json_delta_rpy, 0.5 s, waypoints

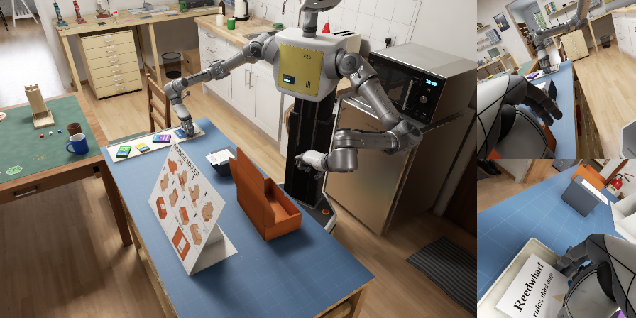R 391 -510 20, 1 1 -100, 40 92 1, 86, tips 10 2 135, 25 104 136, 7 105 135, -11 103 131. L 518 277 172, -27 -22 -94, 10 96 -26, 58, tips 13 -14 134, 25 -88 135, 7 -88 135, -11 -44 71. Base. Camera 1521 669 992, -65 -48 -59, -59 81 -1

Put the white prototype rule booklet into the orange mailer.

{"right": {"position": {"x": 0.1, "y": 0.1, "z": 45.4}, "grip": 0.69, "thumb": {"thumb_x": -0.9, "thumb_y": 14.6, "thumb_z": -0.1}, "index": {"index_x": -0.2, "index_y": -11.6, "index_z": 0.9}, "middle": {"middle_x": 0.0, "middle_y": -5.9, "middle_z": 0.0}, "ring": {"ring_x": 0.0, "ring_y": -4.9, "ring_z": 1.0}}, "left": {"position": {"x": 0.1, "y": -0.3, "z": 0.1}, "thumb": {"thumb_x": -0.3, "thumb_y": -0.6, "thumb_z": -0.1}, "index": {"index_x": 0.0, "index_y": 0.6, "index_z": 0.0}, "middle": {"middle_x": 0.0, "middle_y": -0.1, "middle_z": 0.0}, "ring": {"ring_x": 0.0, "ring_y": -0.1, "ring_z": -0.8}}, "base": {"forward": -0.1, "left": -0.6, "turn_left": 0.0}}
